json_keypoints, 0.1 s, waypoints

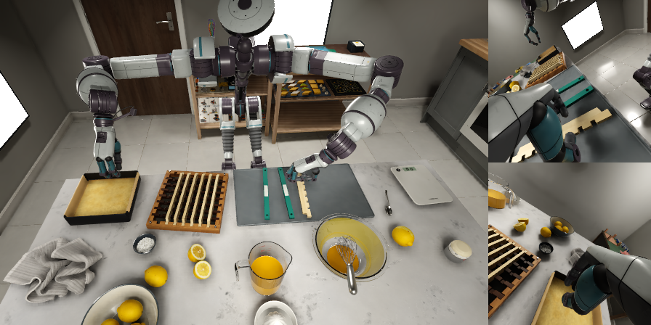R 649 -539 179, 0 -1 -100, 99 -14 0, 15, tips 21 40 153, 30 75 154, 6 76 155. L 641 193 21, 0 -2 -100, 2 100 -2, 22, tips 24 -29 133, 25 -88 135, 8 -54 93. Base. Camera 1414 -140 913, -71 8 -70, 10 99 0
{"right": {"points": [648.5, -538.2, 298.6, 631.3, -536.6, 178.6, 665.9, -541.5, 178.7], "thumb": [21.4, 40.1, 153.0], "index": [30.0, 75.3, 154.3], "middle": [6.0, 75.6, 154.8]}, "left": {"points": [641.2, 195.2, 140.9, 641.6, 214.2, 20.6, 640.9, 172.4, 21.2], "thumb": [24.2, -28.8, 133.0], "index": [25.2, -87.7, 134.8], "middle": [8.4, -54.3, 92.9]}, "base": [0.0, 0.0, 0.000]}

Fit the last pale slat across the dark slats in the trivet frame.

{"right": {"points": [648.6, -537.6, 298.4, 632.0, -536.2, 178.4, 665.4, -540.9, 178.5], "thumb": [21.2, 40.1, 152.9], "index": [30.0, 75.2, 155.3], "middle": [6.0, 74.7, 153.9]}, "left": {"points": [641.4, 195.6, 138.5, 641.6, 214.8, 18.2, 640.8, 172.8, 18.9], "thumb": [24.3, -28.8, 132.9], "index": [25.2, -87.3, 134.7], "middle": [8.3, -54.6, 93.4]}, "base": [0.1, 0.3, 0.001]}
